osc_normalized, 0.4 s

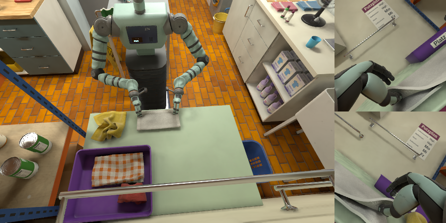R 548 -41 885, 68 21 -71, 72 0 69, 31, tips 13 18 104, 17 61 105, 3 62 105. L 546 172 882, 67 -21 -71, -72 0 -69, 30, tips 13 -18 104, 18 -61 105, 3 -61 105. Base. Camera 1023 79 1716, -50 5 -86, 8 100 1

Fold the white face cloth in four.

[-0.074, -0.003, 0.017, 0.000, 0.000, 0.000, -0.04, -0.001, -0.031, 0.000, 0.000, 0.037, 0.000, 0.000, 0.027, 0.000, -0.075, -0.002, 0.020, 0.000, 0.000, 0.000, -0.02, -0.001, 0.031, 0.002, 0.000, -0.031, 0.002, 0.000, -0.036, 0.001, 0.000, 0.000, 0.000]
